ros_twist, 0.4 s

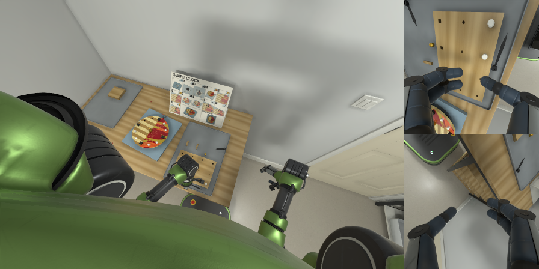R 384 -252 978, 24 35 -91, 52 74 42, 56, tips 0 -37 145, 12 36 147, -12 36 147. L 254 147 941, 34 2 -94, -94 -1 -34, 28, tips 0 23 130, 12 -22 131, -12 -22 131. Base. Camera 90 22 1828, 43 16 -89, 34 -94 0

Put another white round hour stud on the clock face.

right_twist: {linear: {x: 0.001, y: -0.001, z: -0.001}, angular: {x: 0.00, y: 0.00, z: 0.00}}
right_gripper: {position: 0.056}
right_thumb: {thumb_x: 0.000, thumb_y: 0.000, thumb_z: 0.000}
right_index: {index_x: 0.000, index_y: 0.000, index_z: 0.000}
right_middle: {middle_x: 0.000, middle_y: 0.000, middle_z: 0.000}
left_twist: {linear: {x: -0.003, y: -0.016, z: -0.038}, angular: {x: 0.00, y: 0.02, z: 0.05}}
left_gripper: {position: 0.028}
left_thumb: {thumb_x: 0.000, thumb_y: 0.000, thumb_z: 0.000}
left_index: {index_x: 0.000, index_y: 0.000, index_z: 0.000}
left_middle: {middle_x: 0.000, middle_y: 0.000, middle_z: 0.000}
cmd_vel: {linear: {x: 0.000, y: 0.000}, angular: {z: 0.000}}
